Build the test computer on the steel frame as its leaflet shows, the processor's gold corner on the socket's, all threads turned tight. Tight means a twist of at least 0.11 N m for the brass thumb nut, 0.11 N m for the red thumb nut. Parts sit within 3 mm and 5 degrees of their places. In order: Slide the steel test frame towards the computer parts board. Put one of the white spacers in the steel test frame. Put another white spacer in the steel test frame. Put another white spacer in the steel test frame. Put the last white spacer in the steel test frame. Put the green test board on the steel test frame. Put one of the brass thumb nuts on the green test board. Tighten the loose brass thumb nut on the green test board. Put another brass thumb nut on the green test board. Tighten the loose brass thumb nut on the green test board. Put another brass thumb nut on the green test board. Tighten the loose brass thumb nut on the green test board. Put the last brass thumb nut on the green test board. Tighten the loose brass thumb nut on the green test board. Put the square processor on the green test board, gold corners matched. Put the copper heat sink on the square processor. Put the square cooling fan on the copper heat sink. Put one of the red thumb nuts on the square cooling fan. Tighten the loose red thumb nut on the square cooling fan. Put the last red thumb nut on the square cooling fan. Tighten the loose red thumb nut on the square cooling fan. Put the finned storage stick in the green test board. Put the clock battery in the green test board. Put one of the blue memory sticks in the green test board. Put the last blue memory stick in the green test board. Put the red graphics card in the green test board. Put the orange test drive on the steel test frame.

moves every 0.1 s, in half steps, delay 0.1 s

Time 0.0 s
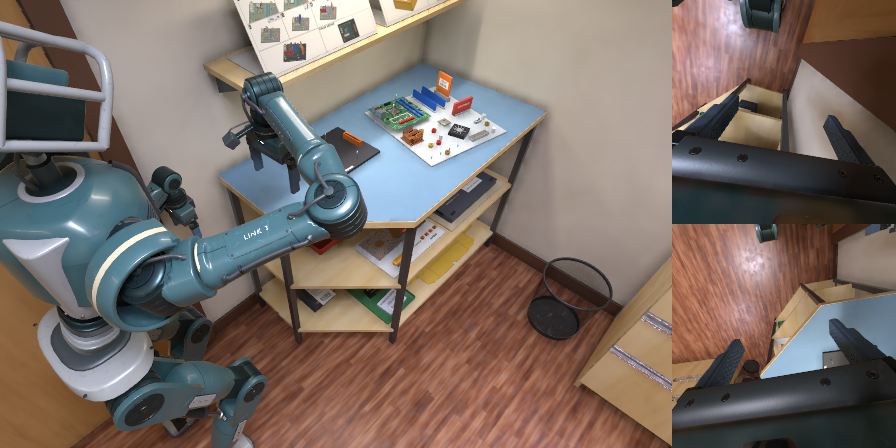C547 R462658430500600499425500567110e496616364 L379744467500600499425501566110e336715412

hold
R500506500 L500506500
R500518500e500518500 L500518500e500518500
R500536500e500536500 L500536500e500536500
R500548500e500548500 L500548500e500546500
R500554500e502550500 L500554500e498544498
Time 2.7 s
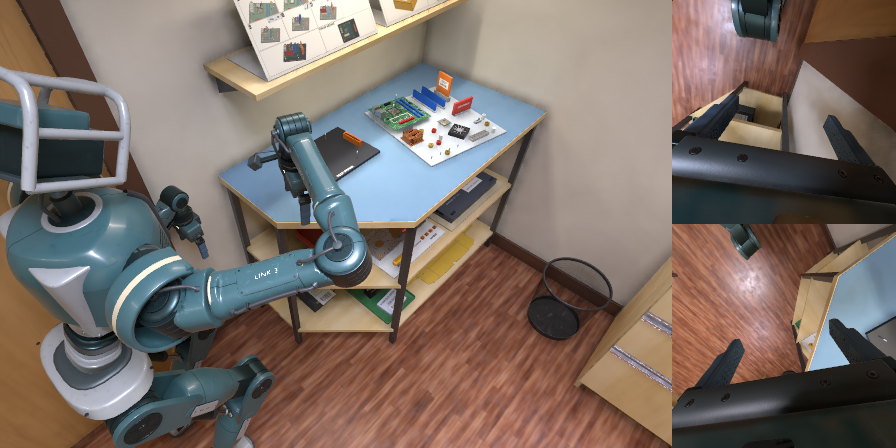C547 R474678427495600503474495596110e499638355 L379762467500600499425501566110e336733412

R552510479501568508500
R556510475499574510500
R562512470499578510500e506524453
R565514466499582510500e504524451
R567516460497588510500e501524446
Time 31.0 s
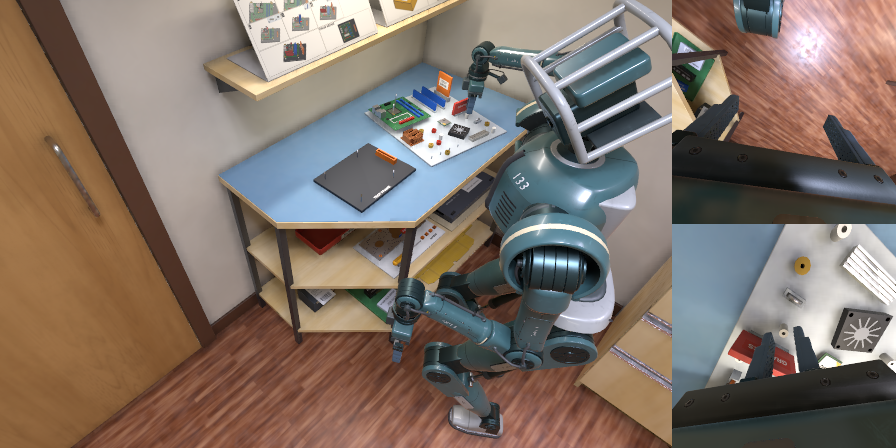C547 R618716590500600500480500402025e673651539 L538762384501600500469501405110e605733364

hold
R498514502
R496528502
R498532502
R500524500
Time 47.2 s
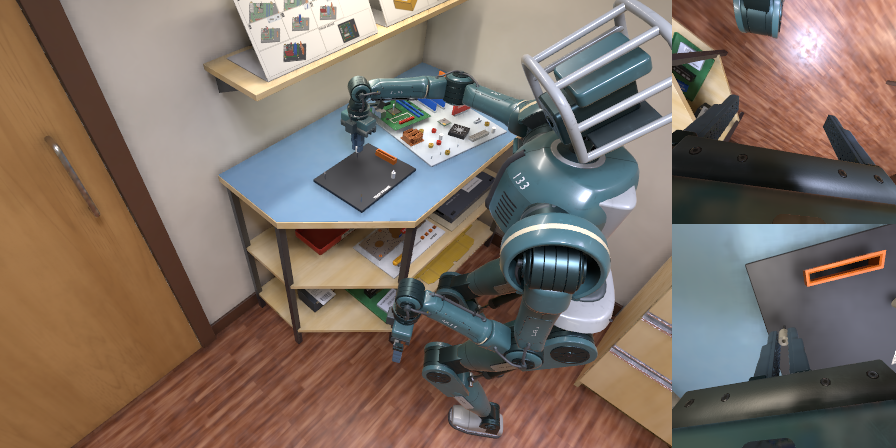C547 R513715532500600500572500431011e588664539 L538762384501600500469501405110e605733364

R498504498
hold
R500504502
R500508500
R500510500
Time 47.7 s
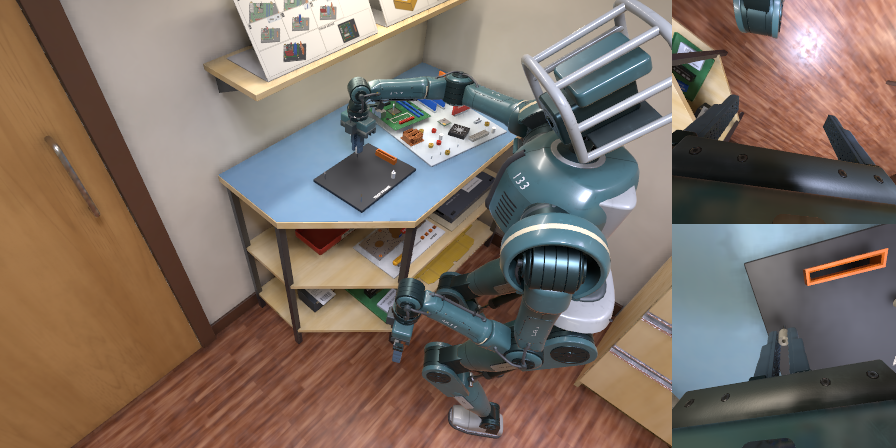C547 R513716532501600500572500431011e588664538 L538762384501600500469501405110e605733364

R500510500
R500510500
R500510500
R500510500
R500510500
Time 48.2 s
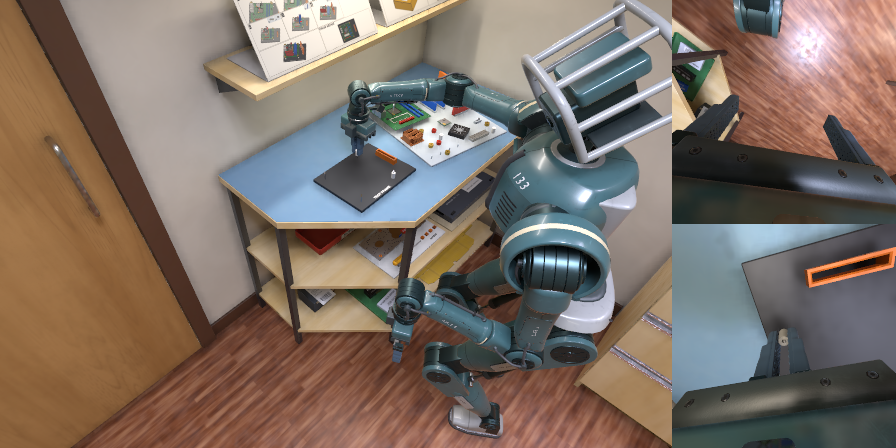C547 R513719531501600500572500431011e588665538 L538762384501600500469501405110e605733364

R500510500
R500510500
hold
hold
hold
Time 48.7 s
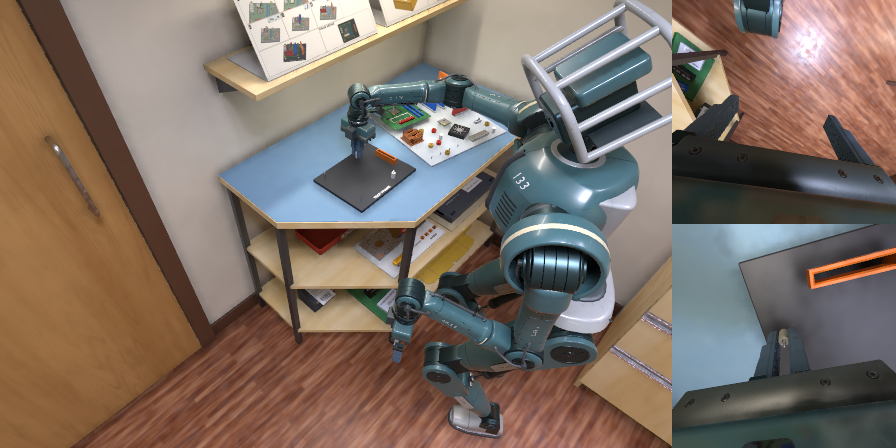C547 R513721532500600500572500431011e588666538 L538762384501600500469501405110e605733364

hold
R500502500500500498510
R500502500500500500508
R500502500500500500500
hold
R500488500
R500470500
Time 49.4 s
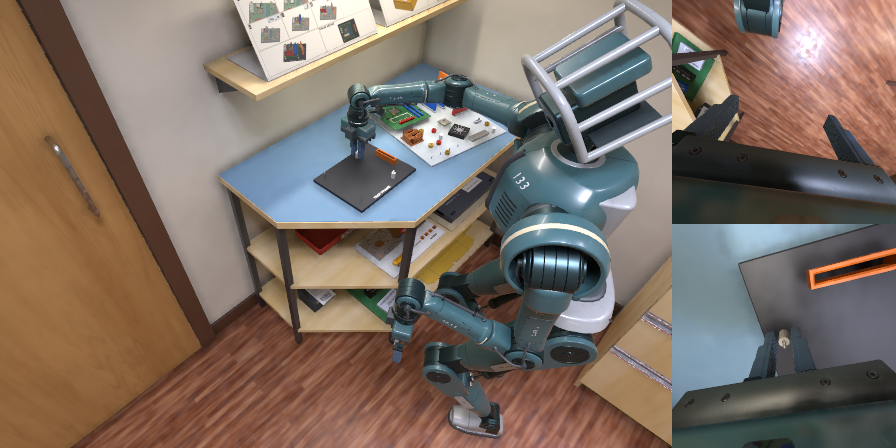C547 R513721532501600500572499431019e588666538 L538762384501600500469501405110e605733364

R510448503
R531434509500504500500
R564440518500510500500
R597458527500516500500
R618480536500520500505
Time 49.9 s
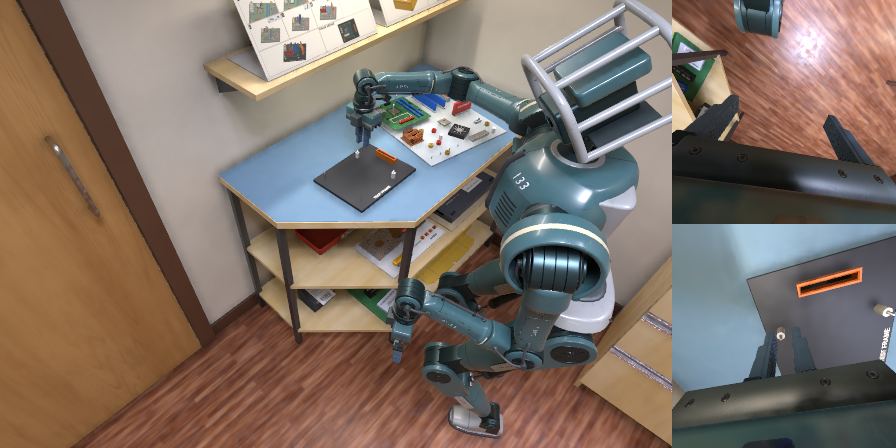C547 R522708534500600500569500427019e599661545 L538762384501600500469501405110e605733364

R628494539500522498500
R630502536498524498500
R630504536498524500500
R632506536500522500500
R632506538500522498500
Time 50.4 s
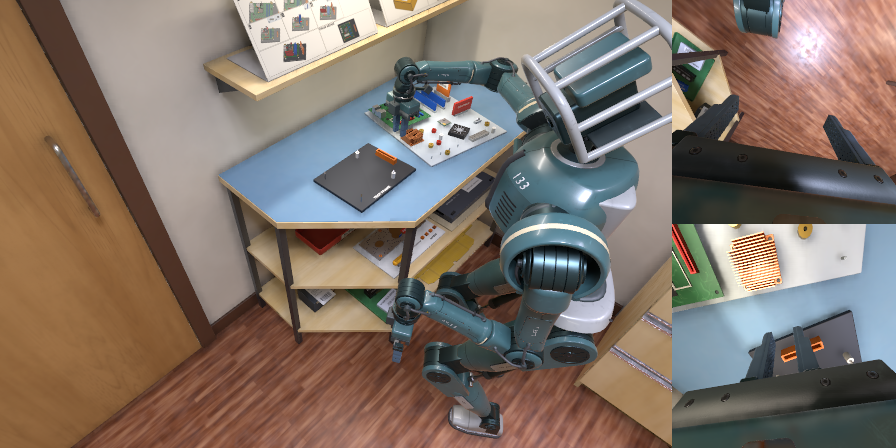C547 R555706544500600500553500415024e633659552 L538762384501600500469501405110e605733364

R632504538500524498500
R630504538500524498500
R630504536500522500500e625474459
R630504536498522500500
R630502536498524500500
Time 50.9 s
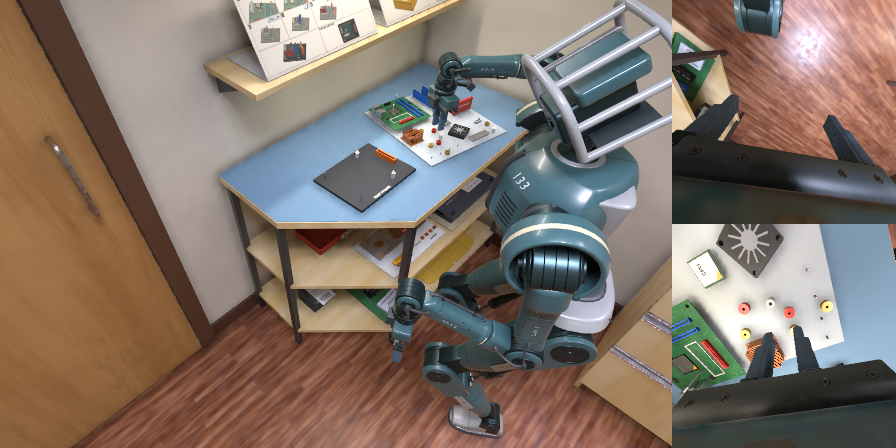C547 R589707553500600500534500406024e667652542 L538762384501600500469501405110e605733364

R630502536500524498500
R630504536500522498500e588486430
R628506537500522498500
R618512536500522500500
R603520531500520500500
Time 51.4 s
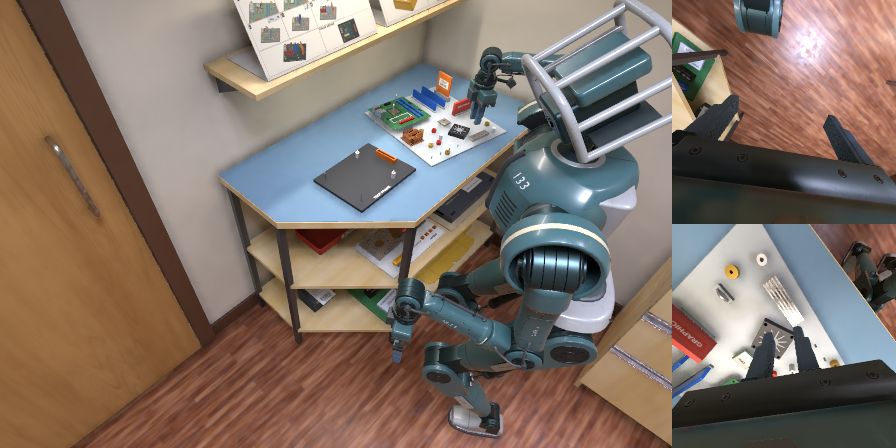C547 R622708563500600500514499401024e689648524 L538762384501600500469501405110e605733364

R576530523500512500500
R547538514500506498500e516506480
R523532508
R508516503
hold
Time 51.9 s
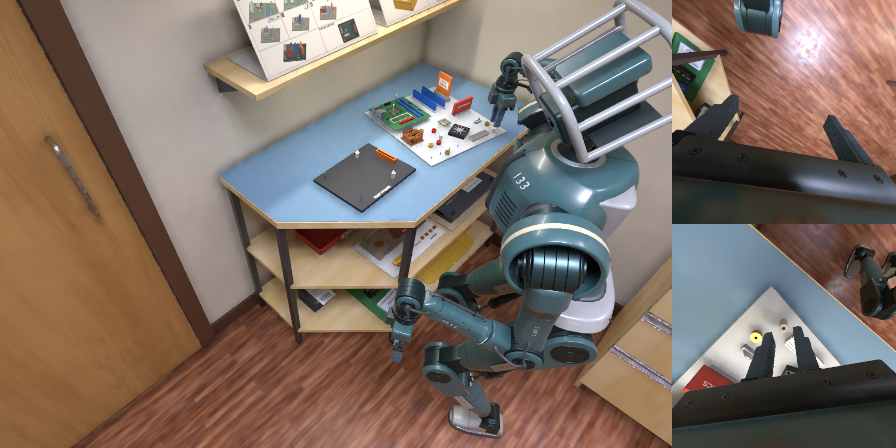C547 R636716567500600499506499400024e693648519 L538762384501600500469501405110e605733364

hold
hold
R500514500
R500528498502500500500
R500532498
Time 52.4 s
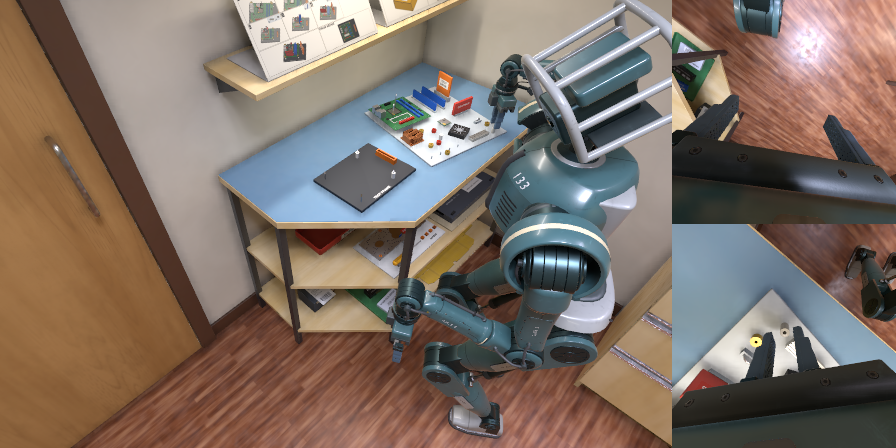C547 R637718567501600499506499400024e693648519 L538762384501600500469501405110e605733364

R500522500
R500512500
hold
hold
R498500500500500500482
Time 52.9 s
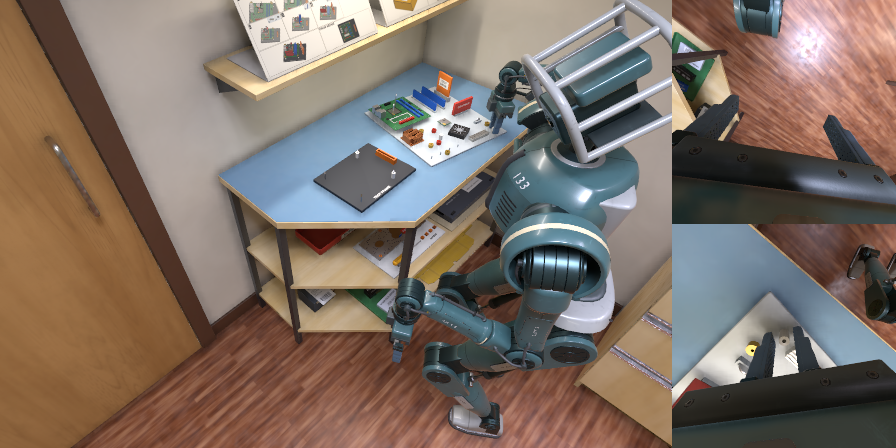C547 R637722567501600500506500400024e692648520 L538762384501600500469501405110e605733364

hold
R500500500
hold
hold
hold
R498480500
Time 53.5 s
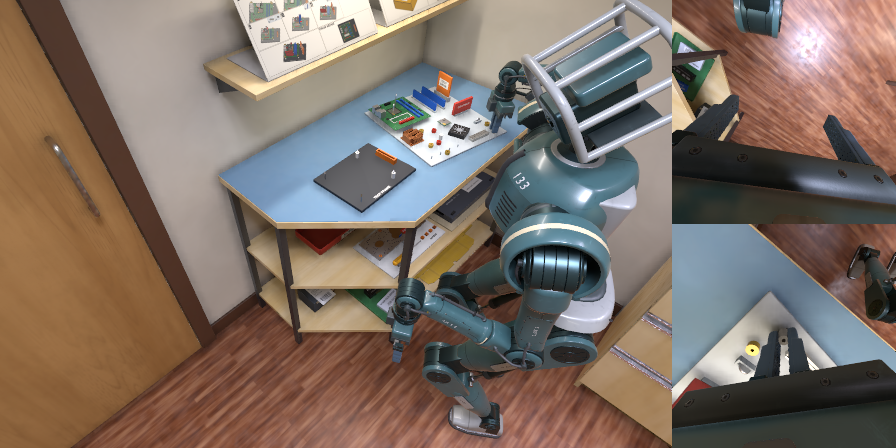C547 R637722567501600500506500400011e692648520 L538762384501600500469501405110e605733364

R494462497
R478448482500496500500e504498496
R459448468500488500500e496500504
R431458452500478500500e486500519
R412474436498468500500e473502535
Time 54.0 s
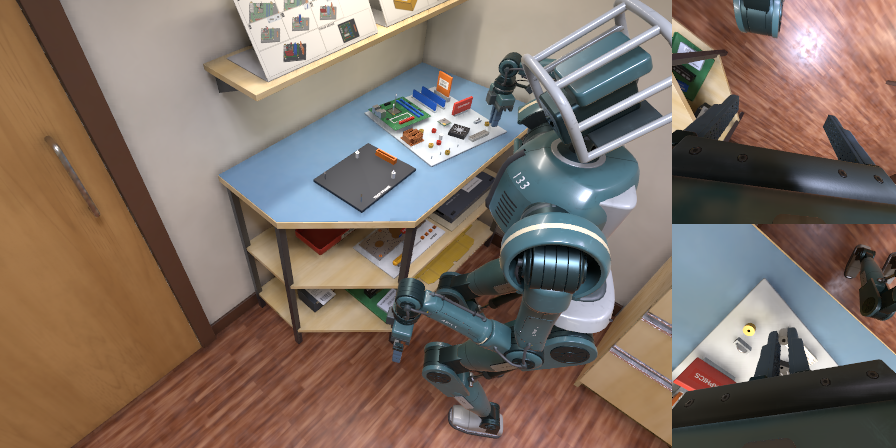C547 R632712564501600501510501401011e693647519 L538762384501600500469500405110e605733364

R399488427498464500500e462508548
R399496425500462500500e447512557
R395498425500462500500
R397498425498462500500
R397500423498462500500
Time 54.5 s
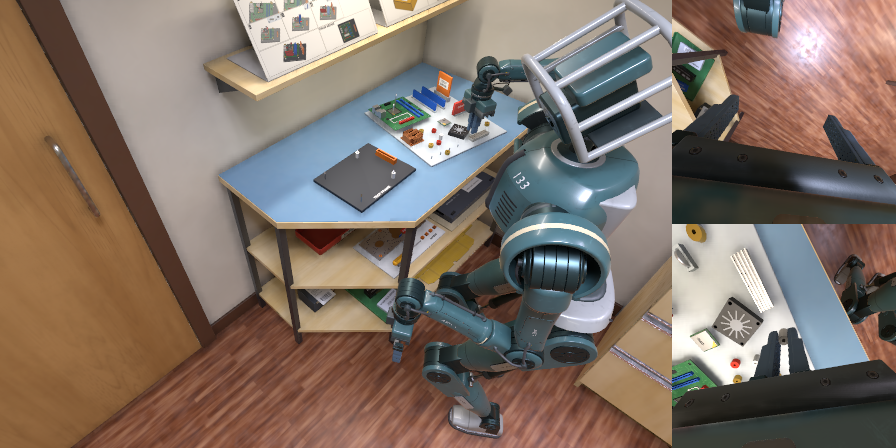C547 R607709546501600501540500408011e681649532 L538762384501600500469500405110e605733364

R397500423500462502500
R397500425500462502500
R397500425500462500500
R397500425500462500500
R395498425500462500500
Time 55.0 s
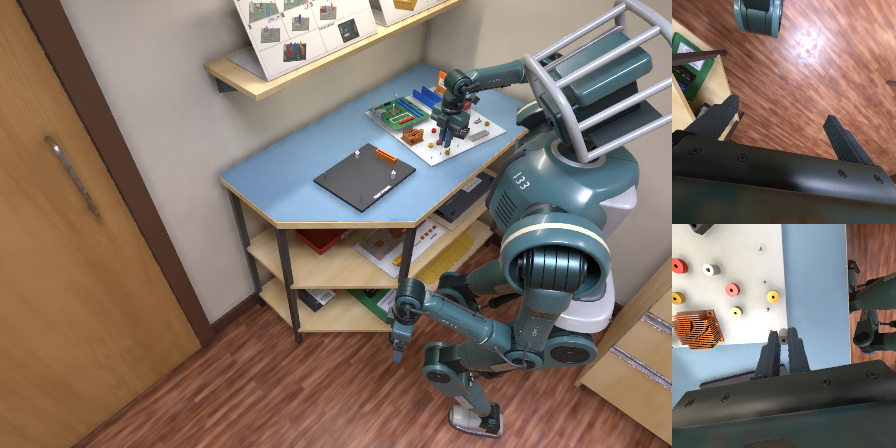C547 R578709524501600501571500430011e644657550 L538762384501600500469500405110e605733364

R397498425498462500500e354522509
R395498423498462500500
R397498423500462502500
R397500425500464502500
R397500425500462500500
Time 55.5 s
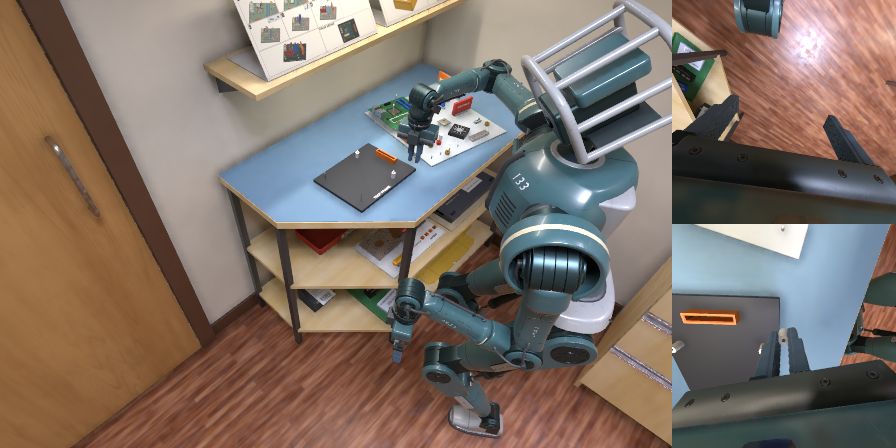C547 R551708504501600501591499458011e607662548 L538762384501600500469500405110e605734364

R397500425500462500500
R399498425500462502500
R401500427498464502500
R412502436498468502500
R425504447500472502500
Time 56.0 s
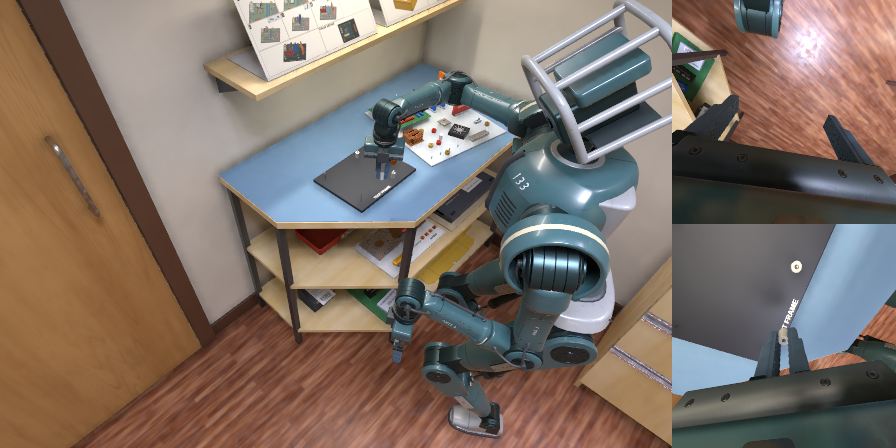C547 R525708485501600500599499489011e579663532 L538762384501600500469500405110e605734364

R444508461500482502500
R459510472500490500500
R479508486
hold
R500500500500500502500
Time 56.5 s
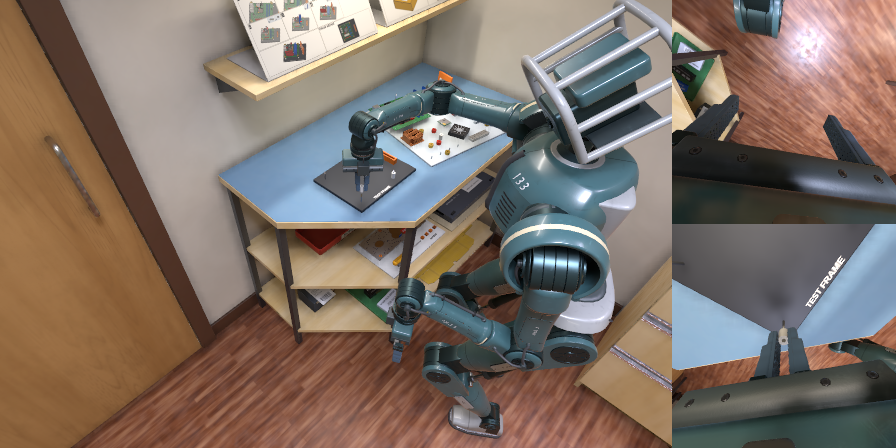C547 R514710477501600501600499502011e571663524 L538762384501600500469501405110e605734364

hold
hold
hold
R500504502
R502508500
R502512500498500500500
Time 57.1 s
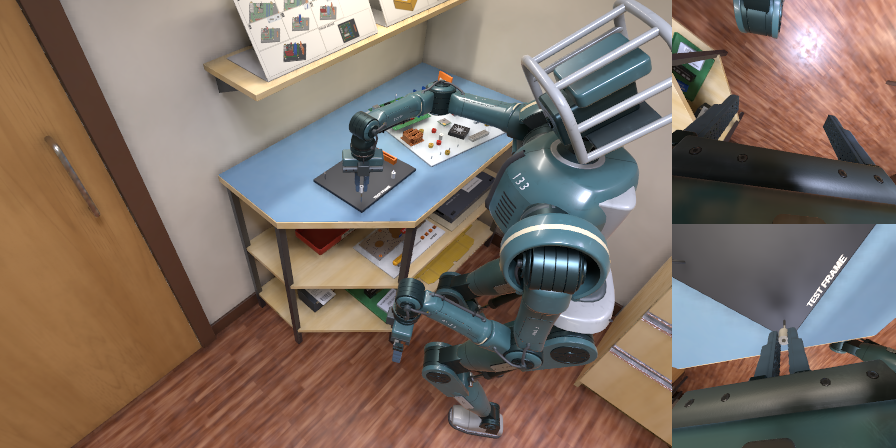C547 R514710477500600501600500502011e572663525 L538762384501600500469501405110e605734364

R500512500
R500512500
R500512500
R500512500
R500510500
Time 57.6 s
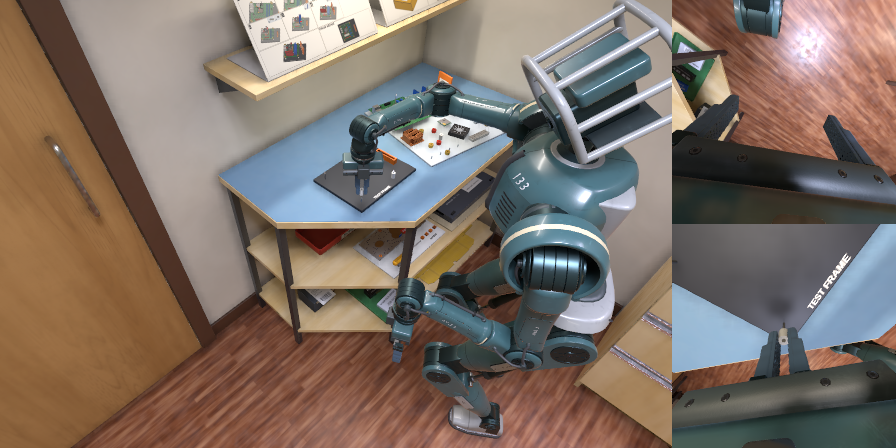C547 R514714477500600500600500502011e572665525 L538762384501600500469501405110e605734364

R500510502
R500508502
R500506500
R500504496
R500504498
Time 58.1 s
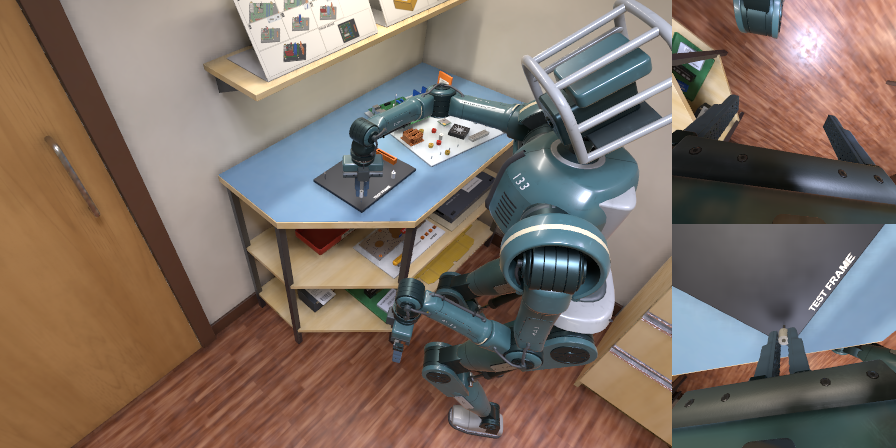C547 R514715477500600500600500502011e572666525 L538762384501600500469501405110e605733364

R500506500
R500504502
R500508502
R500510500
R500510500
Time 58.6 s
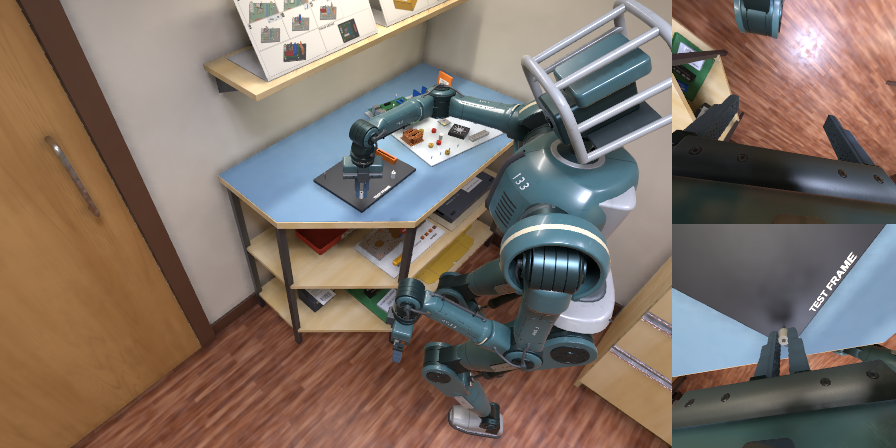C547 R514716477500600500600500502011e572666525 L538762384501600500469501405110e605734364

R500510500
R500510500
R500510500
R500510500
R500510500
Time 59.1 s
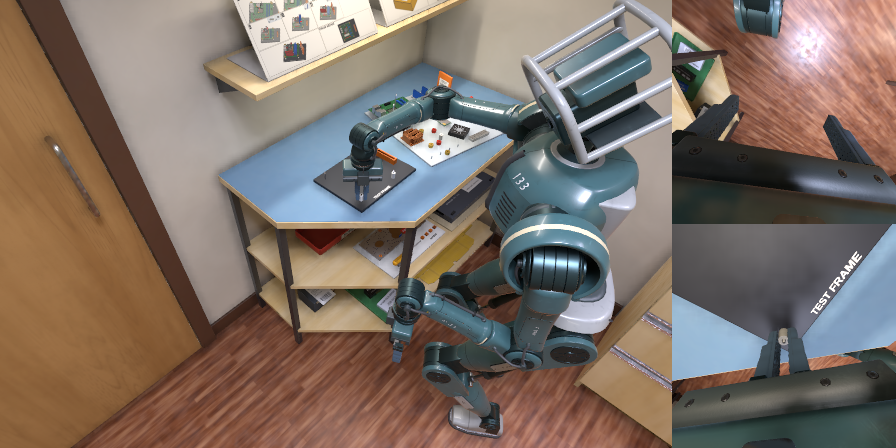C547 R514719477500600500600500502011e572668525 L538762384501600500469501405110e605734364

R500510500
hold
hold
R500502500500500500510
R500502500500500500509
